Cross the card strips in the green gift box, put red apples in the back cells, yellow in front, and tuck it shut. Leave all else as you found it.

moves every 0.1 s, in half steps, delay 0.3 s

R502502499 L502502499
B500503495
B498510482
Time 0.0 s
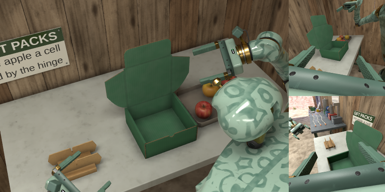C543 R540679473404529496491482598110e634718499 L464711402561507579571538441110e471740307

B497518465
B496526450
B496531440
B496534435
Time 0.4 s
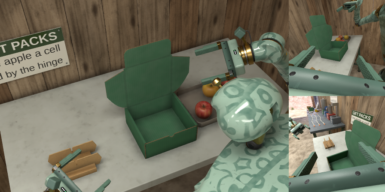C543 R543679472404529500494482598110e636718496 L464711404564508576569538438110e469740309

B496533436
R500502500 B496529444
B496522457
B498514472
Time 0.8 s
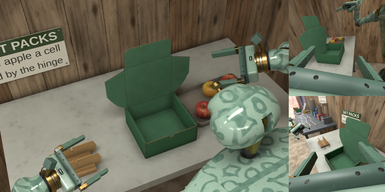C543 R554679468406529518513482597110e650718476 L464711416577507563556538427110e452740320

hold
hold
hold
hold
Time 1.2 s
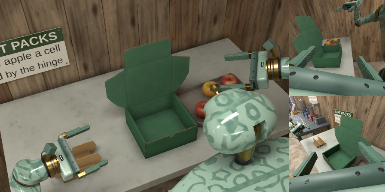C543 R560679465409529529524482595110e658718459 L465711423584507554548538421110e440740332

hold
L500502500
hold
hold
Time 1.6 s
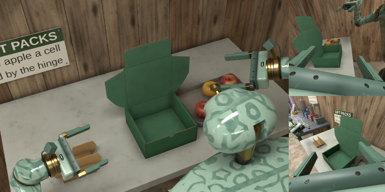C543 R560679465409529528524482595110e658718459 L465711423584507554548538421110e440740332

R490508495498492504493 L489508502494500505494
R479514491497482508482 L478518506486502512484
R472520490496474511500 L468526512479502516500
R467524486495470512488 L461528513476502518490
R464524483493468514500 L457530511473500521500
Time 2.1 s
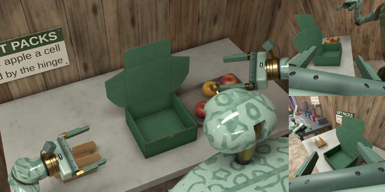C543 R559680465407527524520483597093e657720459 L463712424584512554547537420095e439738332

R463524482493466514488 L454532511473500521490
R464524483493466514500 L452534512474500522500
R466526485493466514488 L452534512473498524490
R466526485495466515500 L454532511473496524500
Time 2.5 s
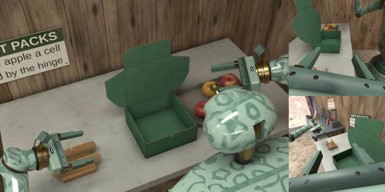C543 R551685462402519501498488599069e650731458 L455719426581533548541527413075e432726334

R467524484495466515489 L453530509474496522490
R468524485493468514500 L453532509474498522500
R470522487493470514495 L454532511474498522490
R477518488496476511500 L455530510476496524500
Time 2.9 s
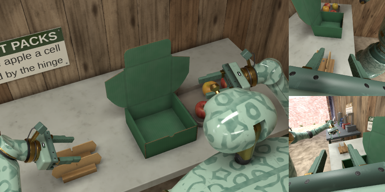C543 R543690458404507474474491596046e640742456 L444726429573555540538515409055e428717341

R485514492498484507500 L457528508477496523496
R493508495498492504500 L467522508482496519500
L478514506489498512500
L490508501495498507500
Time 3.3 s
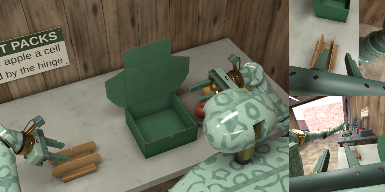C543 R537694456411498455455491589040e631748454 L434732432562573529538504408040e427713350

hold
hold
hold
hold
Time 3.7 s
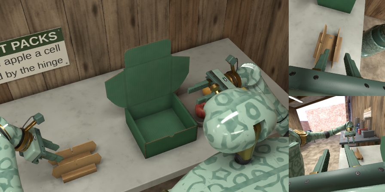C543 R537695456412496453453491588040e629748454 L429735433555580524540500408040e426711355

hold
R502502499
L502502499
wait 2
L500528500
L500554500497502500500
L500570500
L501578502
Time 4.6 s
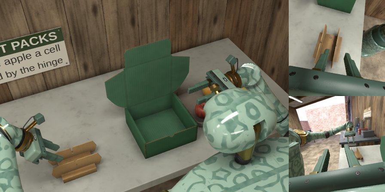C543 R537695456412496453453491588040e629748454 L430735433555580524540501408040e426711355

L500568500
L500548500
L500526500
hold
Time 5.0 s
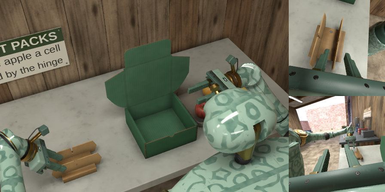C543 R537695456412496453453491588040e629748454 L430751433556580523539499408040e427716354

hold
L502500499498500501460
hold
hold
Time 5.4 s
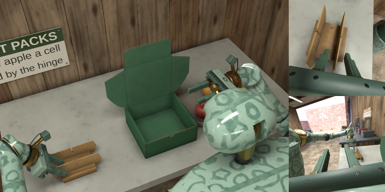C543 R537695456412496453453491588040e629748454 L430755433556580523539499408040e428718354

hold
hold
hold
R502502499482498489500 L502476499
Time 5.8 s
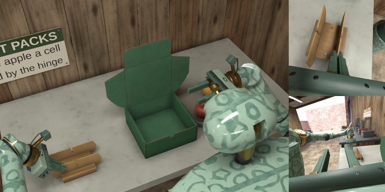C543 R537695456412496453453491588040e629748454 L430755433555580522539499408002e428718354

R502502499460498479500e496500501 L504446499502500499500
R502502499441498469500 L520424501508502493500
R500502497426496461500 L541416504514502488500
R500502500422496459500 L563428509520502483500e502510485
R500502500421498458500 L581446511526504478500
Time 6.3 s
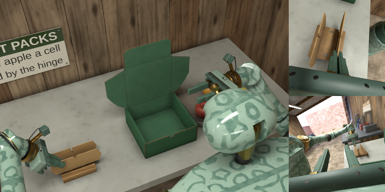C543 R537695456412496453453515587040e629748454 L431747433556579523539499408002e428716354

R502502499419498456500e503496503 L590458512527506476500
R502502499421496458500 L590460512529506475500
R502502499422496459500 L590458512529504475500
R502500499424496458500 L591458511529504475500
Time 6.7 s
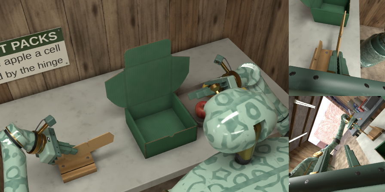C543 R537695456412496453466574559040e630748454 L445732435566567534537509408002e428718351

R502500499422498456500e501494504 L590458509529506475500
R500502500421498458500 L589458510529506475500
R499502498419496459500 L589458510529504475500e534566521
R502502499421496458500 L587458509529504475500e539566527
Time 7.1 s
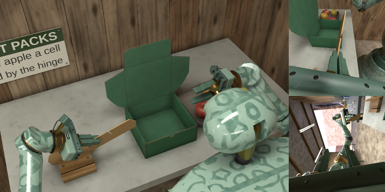C543 R537695456412497452494600505040e631747455 L465723438578546543537523410002e431726348

R502502499421496458500 L587458509528504478500e543562531
R502502499424498458500 L583460507527504479500
R500502500434498464500 L565470505521504482500
R500500500452498475500 L542480503515502487500
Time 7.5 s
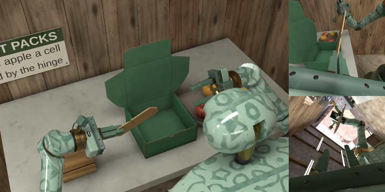C543 R537695456412497452525581447040e632747455 L485713440586521547539535415002e438740352

R500502497474498485500 L521490500508502493500
L507498499
R502502499500500500500
hold
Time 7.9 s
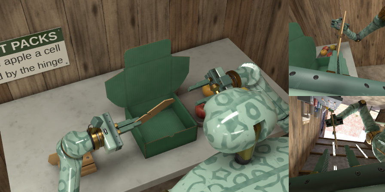C543 R537695456412496453541544420040e633745456 L497706441588504547542542419002e446749358

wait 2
R479500491
R457500481
R441498475501502502500
R434498470
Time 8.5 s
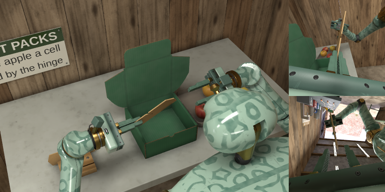C543 R537695456412497453542542420040e634745456 L497706441588504547541542419002e446750359

R438498469
R447498472
R456498477
R467500481e466502500
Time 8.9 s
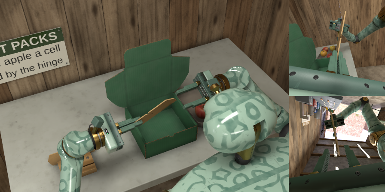C543 R525695450412496453541543420040e625745458 L497706441588504547541542419002e446750359

R482502489
hold
hold
R503500500500500500460
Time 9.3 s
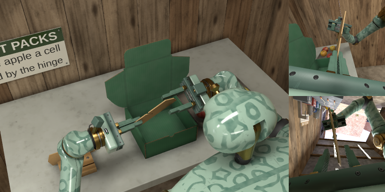C543 R515694445412496453541543420040e616745459 L497706441588504547541542419002e446750359

hold
hold
hold
hold
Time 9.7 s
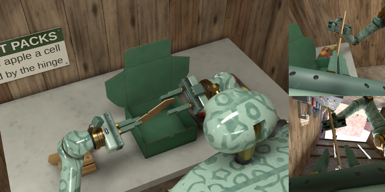C543 R514694445412496453541543419040e615745459 L497706441588504547541542419002e446750359

hold
L502502499500500500528
hold
hold
hold
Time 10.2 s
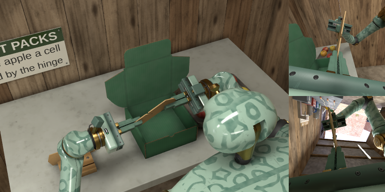C543 R514694445412497453541543419002e615745459 L497706441588504547541542419002e446750359

R508502503 L488500492
R526504512 L464500481
R547504523 L439504473497498503500
R566504533 L417510472492498507500
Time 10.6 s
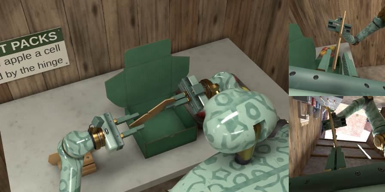C543 R514694445412496453541543419002e615745459 L497706441588504547541542419030e446750358

R574506536 L409520484485498513503
R574504536 L413530501477498520500
R563504533 L420538514473496524500
R547504523 L422540517473494524500
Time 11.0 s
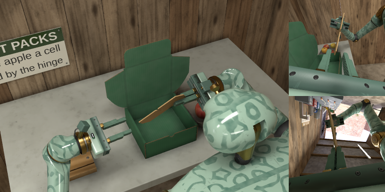C543 R524694450411497454541543419002e623745458 L485707436588507548541541419030e442746351

R527504513510500505500 L419542517473494524500
R510502505526502515500 L419542517471494525500
R501502502545502524500 L419540517471494525503
R502502499563502533500 L420540514471494525500
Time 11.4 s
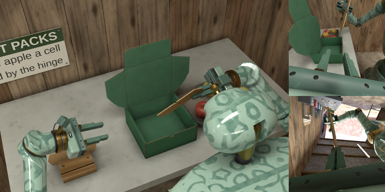C543 R537695457412496453541543419002e634745456 L467715438583529547538531413033e434732350

R502500499573502538500e487508498 L421540513473496524503
R500500497575504541500 L422538514473496524500
R499502498575504541500 L424538516471494525500
R500502500577504539500 L422540514471494525500
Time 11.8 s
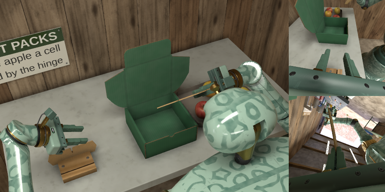C543 R538695458412496453530572438002e634745455 L449724442574553540537518409036e429721355

R501502502577504539500 L434534512476496521500
R502502499577504539500 L453524509483496517500
R502502499568502536500 L471516507491498511500
R500500497555502529500 L489508502
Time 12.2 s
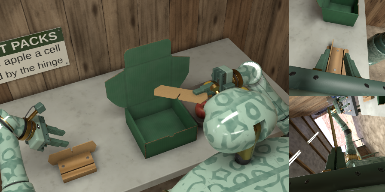C543 R538695458412496453502599489002e632747455 L431732445562573529538504408038e428711366

R500500497534502518500e492504499 L498504501500500503500
R500502497515500508500 L503502500
hold
hold
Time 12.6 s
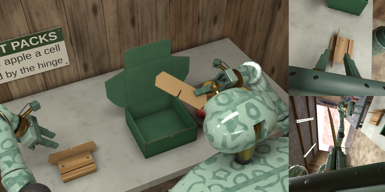C543 R538695458412496453476589538002e632747455 L424735447556580523539499408038e429707372

hold
R507504505503504495500 L500526500499500498500
R515508511508506491500 L500552500
R523514517511510485500 L500568500497500500500
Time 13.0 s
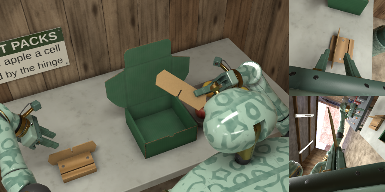C543 R538695458412496453473586544002e631748454 L424735447555580523539500408038e429707372

R528516520514512483500 L499572498
R528516520515512481500 L500562497
R526516520513512481500 L502546499
R516510512508508488500 L500524500
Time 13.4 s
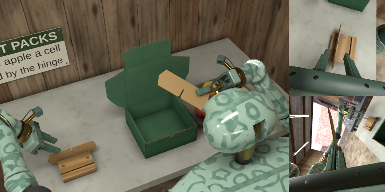C543 R541697460410504457481585549002e635745455 L424744447556580522539498408038e430711373

L500508500
hold
L502502499500500500462
hold
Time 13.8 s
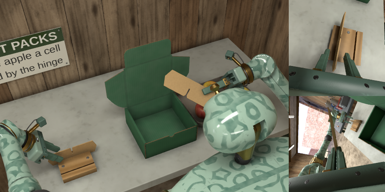C543 R546699464408519466496581558002e643738457 L424754447556580522539498408038e430715373

hold
hold
hold
hold
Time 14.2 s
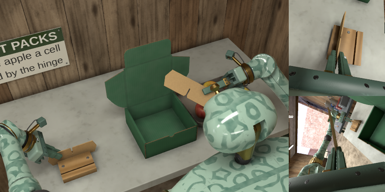C543 R546699464408519466496581558002e643738457 L424755447556580522539498408002e430715373

R503510503505504493500 L500474500
R504518507511508488500 L502446499
R505524509515512481500 L507422499
R503530513517514477500 L517410504e495468510
R506532516519516476500 L540418516
